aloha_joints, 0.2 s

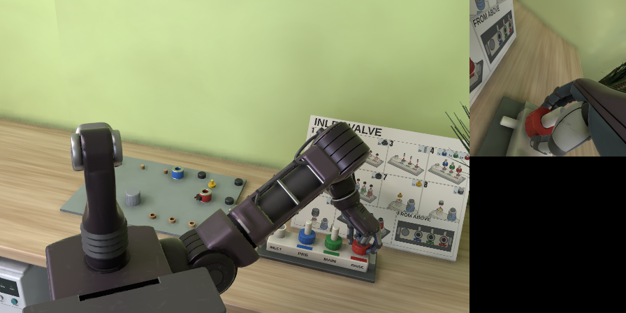R joints -10 123 -42 92 101 -68 137, 217 -613 64, 2 0 -100, -82 -57 -1, 34, tips 12 16 104, 21 62 105, 5 62 105, -9 36 47, -18 35 43. Torso joints 659. Base. Camera -581 62 877, 79 -33 -51, -36 -93 5
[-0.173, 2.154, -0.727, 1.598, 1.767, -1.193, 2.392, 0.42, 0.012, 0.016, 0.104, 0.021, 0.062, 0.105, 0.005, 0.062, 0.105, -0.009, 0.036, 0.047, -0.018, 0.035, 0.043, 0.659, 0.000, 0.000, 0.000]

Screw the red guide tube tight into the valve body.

[-0.100, 2.216, -0.843, 1.743, 1.591, -0.986, 2.284, 0.48, 0.012, 0.012, 0.104, 0.021, 0.066, 0.105, 0.005, 0.066, 0.105, -0.009, 0.035, 0.047, -0.018, 0.035, 0.043, 0.659, 0.000, 0.000, 0.000]
